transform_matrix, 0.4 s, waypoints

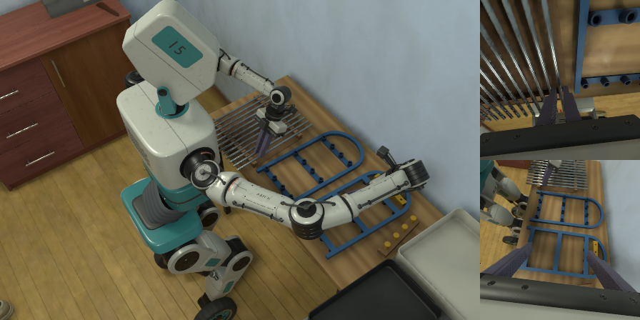R 477 -444 961, 2 54 -84, 100 -4 0, 128. L 365 3 767, -42 -2 -91, 5 -100 0, 15. Base. Camera -246 -1008 2189, 29 56 -78, 84 -54 -8
right matrix: 0.038 0.999 0.023 0.477 0.839 -0.044 0.543 -0.444 0.544 -0.001 -0.839 0.961; gripper: 0.128
left matrix: 0.906 0.050 -0.419 0.365 0.047 -0.999 -0.019 0.003 -0.420 -0.002 -0.908 0.767; gripper: 0.015
base: 0.000 0.000 0.000

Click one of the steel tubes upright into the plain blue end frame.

left matrix: 0.907 0.050 -0.418 0.365 0.045 -0.999 -0.020 0.002 -0.419 -0.001 -0.908 0.745
